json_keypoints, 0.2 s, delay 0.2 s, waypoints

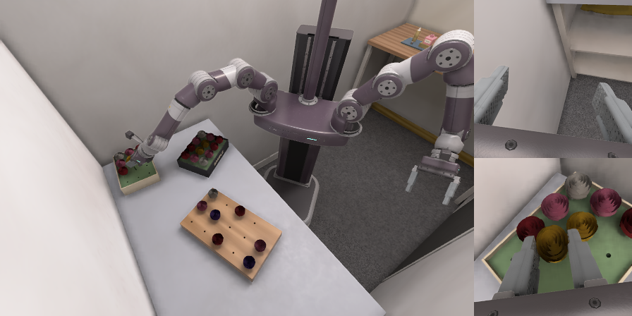R 517 -633 112, 17 -74 -65, -98 -22 0, 34. L 304 483 176, 75 -8 -66, -40 -85 -35, 94. Base. Camera 929 93 904, -57 -29 -77, -39 92 -5
{"right": {"points": [496.6, -544.2, 190.1, 542.9, -627.6, 112.6, 490.6, -639.3, 112.4]}, "left": {"points": [213.7, 492.6, 254.4, 281.2, 434.8, 155.7, 326.4, 531.5, 195.9]}, "base": [0.0, 0.0, 0.000]}

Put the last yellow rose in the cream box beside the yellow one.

{"right": {"points": [495.6, -543.9, 180.3, 541.9, -627.4, 103.0, 491.2, -639.3, 103.1]}, "left": {"points": [213.4, 493.0, 254.2, 281.1, 435.2, 155.6, 326.2, 531.8, 195.8]}, "base": [0.1, 0.1, 0.001]}
